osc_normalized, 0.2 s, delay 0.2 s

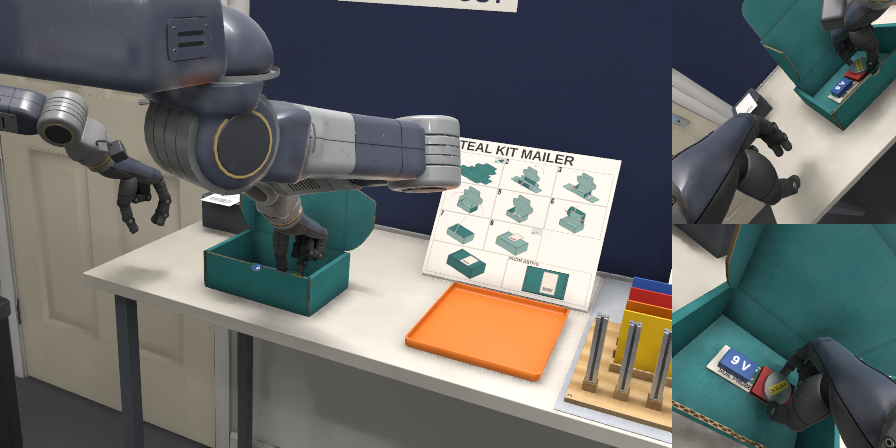R 540 -44 837, 0 0 -100, 100 -2 0, 24, tips 15 20 124, 16 72 125, 7 45 62, -10 43 56, -22 42 51. L 441 202 914, 9 -1 -100, -96 26 -9, 34, tips 15 -22 125, 24 -71 125, 6 -71 125, -10 -40 66, -21 -39 60. Base. Camera -469 -616 1344, 85 41 -33, 45 -89 5

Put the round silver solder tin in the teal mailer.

[0.000, 0.000, 0.000, 0.000, 0.000, 0.000, 0.40, -0.001, -0.034, 0.003, -0.001, 0.035, 0.003, 0.000, 0.000, 0.000, 0.000, 0.000, 0.000, 0.000, 0.000, 0.000, 0.000, 0.000, 0.000, 0.000, 0.000, 0.000, 0.30, 0.000, 0.000, 0.000, 0.000, 0.000, 0.000, 0.000, 0.000, 0.000, 0.000, 0.000, 0.000, 0.000, 0.000, 0.000, 0.000, 0.000, 0.000]
